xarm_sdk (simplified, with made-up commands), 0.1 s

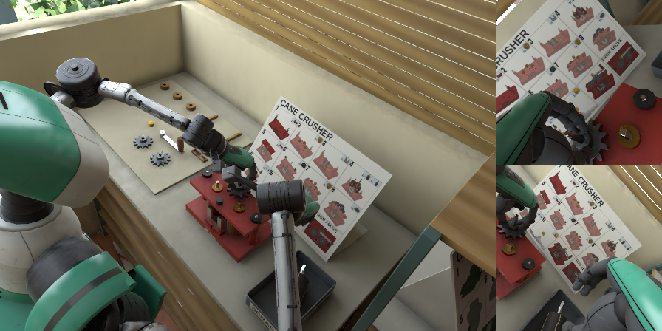R 429 -285 258, -1 0 -100, 98 18 -1, 44, tips 15 17 124, 23 76 126, 6 77 126, -10 40 66, -21 39 59. L 531 -78 151, 2 -2 -100, -89 46 -3, 18, tips 14 -30 124, 23 -63 125, 6 -63 125, -10 -43 56, -22 -42 51. Base. Camera 9 -489 846, 59 44 -68, 66 -74 9
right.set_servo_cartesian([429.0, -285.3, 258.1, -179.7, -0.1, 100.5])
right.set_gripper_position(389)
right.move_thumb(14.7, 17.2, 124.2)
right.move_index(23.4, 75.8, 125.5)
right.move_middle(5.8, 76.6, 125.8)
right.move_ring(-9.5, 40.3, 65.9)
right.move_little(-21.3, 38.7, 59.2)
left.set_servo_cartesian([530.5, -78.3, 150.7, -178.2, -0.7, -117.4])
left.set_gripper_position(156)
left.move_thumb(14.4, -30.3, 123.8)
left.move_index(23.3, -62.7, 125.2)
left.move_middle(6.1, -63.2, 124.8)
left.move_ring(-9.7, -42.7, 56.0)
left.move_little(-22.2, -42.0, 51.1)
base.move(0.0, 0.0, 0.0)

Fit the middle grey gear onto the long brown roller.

right.set_servo_cartesian([428.9, -285.3, 258.1, -179.7, -0.1, 100.5])
right.set_gripper_position(394)
right.move_thumb(15.0, 16.5, 124.5)
right.move_middle(5.8, 76.9, 125.6)
right.move_ring(-9.6, 40.4, 65.7)
right.move_little(-21.2, 38.7, 59.2)
left.set_servo_cartesian([530.8, -78.3, 149.3, -178.3, -0.7, -117.4])
left.set_gripper_position(179)
left.move_thumb(14.3, -28.5, 123.7)
left.move_index(23.4, -64.3, 125.2)
left.move_middle(6.4, -64.6, 124.7)
left.move_ring(-9.8, -42.9, 56.5)
left.move_little(-21.8, -41.5, 51.6)
